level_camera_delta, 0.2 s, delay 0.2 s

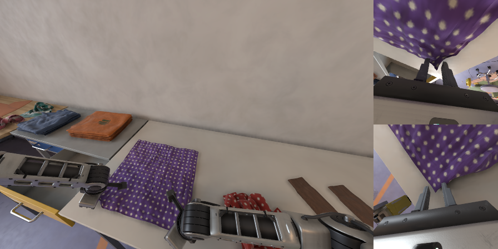R -34 543 163, -28 94 21, 61 0 80, 30. L -375 544 265, -46 88 13, -5 13 -99, 30. Base. Head 17 34. Camera 1367, 0 57 82, 100 0 0

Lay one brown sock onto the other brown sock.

R502472496 L503476493500500500500 B500500500
